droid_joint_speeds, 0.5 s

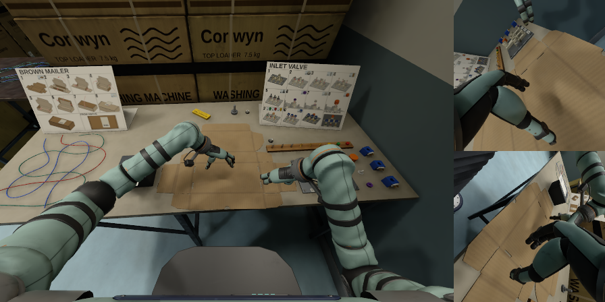R joints 10 17 -7 131 88 -128 -11, 355 -165 990, 31 -15 -94, 12 99 -12, 50, tips 13 8 104, 18 70 105, 3 70 105. L joints 44 27 -43 88 93 -81 -13, 452 28 940, 0 0 -100, -12 99 0, 81, tips 13 10 103, 18 -89 104, 3 -90 105. Torso joints 355. Base. Head 0 49. Camera 87 0 1481, 63 0 -77, 0 -100 0

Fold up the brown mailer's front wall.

[-0.05, 0.08, -0.16, -0.03, 0.19, -0.06, -0.52, 0.38, 0.000, 0.000, 0.000, 0.000, 0.000, 0.000, 0.000, 0.000, 0.000, -0.07, -0.15, -0.02, -0.35, 0.01, 0.09, -0.48, 0.00, 0.000, 0.000, 0.000, 0.000, 0.000, 0.000, 0.000, 0.000, 0.000, 0.000, 0.000, 0.000, 0.000, 0.00, 0.00]
